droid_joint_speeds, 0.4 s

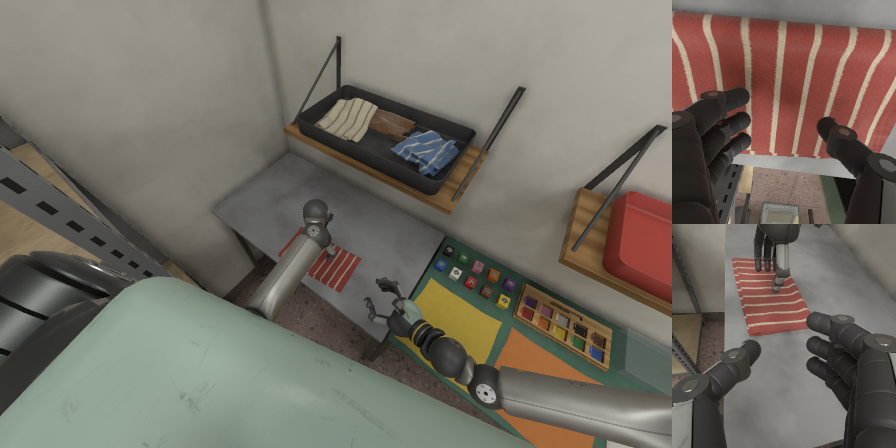R joints 50 43 -124 112 33 -15 119, 388 14 141, 47 77 -43, 88 -40 25, 40, tips 0 -30 145, 23 28 147, 0 28 147, -23 28 147. L joints 6 2 -6 88 28 -95 59, 493 249 47, -1 1 -100, -15 -99 0, 59, tips 0 39 145, 23 -38 146, 0 -38 147, -23 -37 146. Torso joints 851. Base. Head 23 54. Camera 121 27 828, 53 23 -81, 39 -92 0

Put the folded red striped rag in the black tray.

[-0.01, 0.00, 0.00, -0.01, 0.00, 0.00, 0.00, 0.68, 0.000, 0.000, 0.000, 0.000, 0.000, 0.000, 0.000, 0.000, 0.000, 0.000, 0.000, 0.000, 0.00, 0.00, 0.01, -0.01, 0.00, 0.00, -0.01, 0.53, 0.000, 0.000, 0.000, 0.000, 0.000, 0.000, 0.000, 0.000, 0.000, 0.000, 0.000, 0.000, 0.000, 0.000, 0.000, 0.000, 0.00, 0.00]
